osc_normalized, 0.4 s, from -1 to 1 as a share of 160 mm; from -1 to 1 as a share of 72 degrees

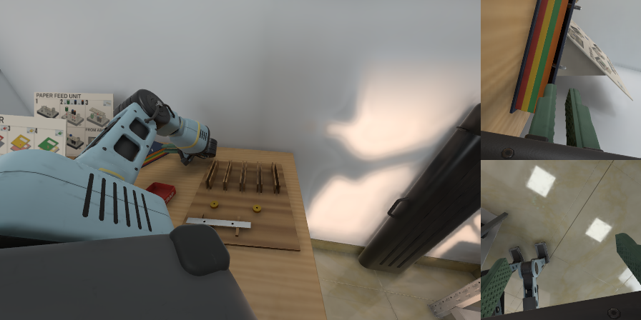R 471 -372 186, 0 0 -100, 0 -100 0, 110. L 279 799 56, -71 69 -10, -8 7 99, 12. Base. Head 56 33. Camera 200 74 408, 47 70 -54, 83 -56 0

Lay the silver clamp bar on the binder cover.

[0.000, 0.000, 0.000, 0.000, 0.000, 0.000, -1.00, -0.062, 0.127, -0.002, 0.000, 0.000, 0.000, 0.79, 0.000, 0.000, 0.000, 0.000, 0.000]
